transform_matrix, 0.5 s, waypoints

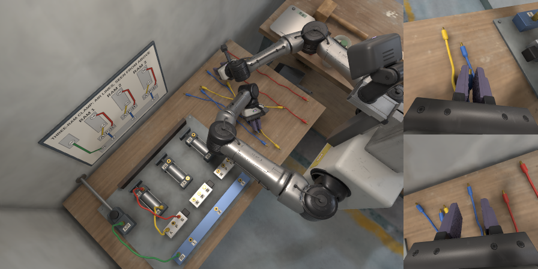R 664 -72 118, 67 -11 -73, -16 -99 0, 35. L 351 25 57, -72 40 -57, 48 88 0, 11. Base. Camera 287 495 1170, 20 -23 -95, -75 -66 0
right matrix: 0.722 -0.160 0.674 0.664 -0.116 -0.987 -0.109 -0.072 0.682 0.001 -0.731 0.118; gripper: 0.035
left matrix: -0.501 0.483 -0.718 0.351 0.276 0.876 0.396 0.025 0.820 0.000 -0.572 0.057; gripper: 0.011
base: 0.000 0.000 0.000

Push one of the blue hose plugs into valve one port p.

right matrix: 0.722 -0.160 0.673 0.664 -0.116 -0.987 -0.109 -0.072 0.682 0.001 -0.731 0.117
left matrix: -0.561 0.150 -0.814 0.340 0.088 0.989 0.121 -0.028 0.823 -0.003 -0.568 0.060; gripper: 0.000
